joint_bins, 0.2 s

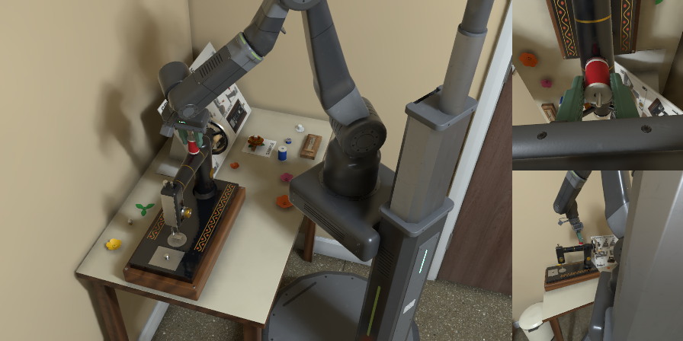R joints -62 30 99 -15 58 127, 352 306 299, 14 -20 -97, 84 55 1, 28. Torso joints 531. Base. Camera -649 907 1231, 58 -47 -67, -63 -77 0

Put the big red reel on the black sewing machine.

129 128 127 129 129 126 97 128 128 128 128
